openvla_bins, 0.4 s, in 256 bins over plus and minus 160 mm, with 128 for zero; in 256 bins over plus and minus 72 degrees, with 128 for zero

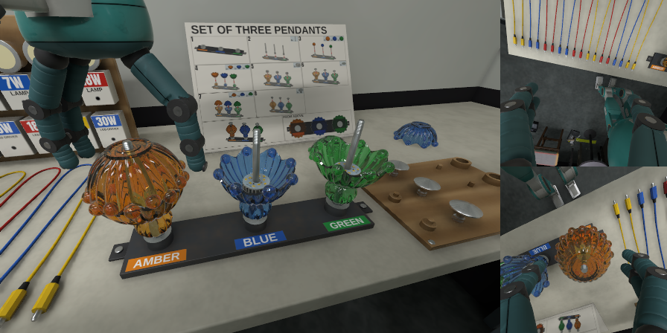R -118 -13 211, 0 85 53, -99 -6 10, 113, tips 0 -66 146, 12 64 147, -12 64 147. L -424 -49 -16, 0 85 53, 93 -20 31, 126, tips 0 75 145, 12 -74 147, -12 -74 147. Base. Head -18 32. Camera 242, 0 -85 -53

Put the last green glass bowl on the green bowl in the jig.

178 86 149 128 136 132 234 128 128 128 128 128 128 128 128 128 128 128 128 128 128 128 255 128 128 128 128 128 128 128 128 128 128 128 128 128 128
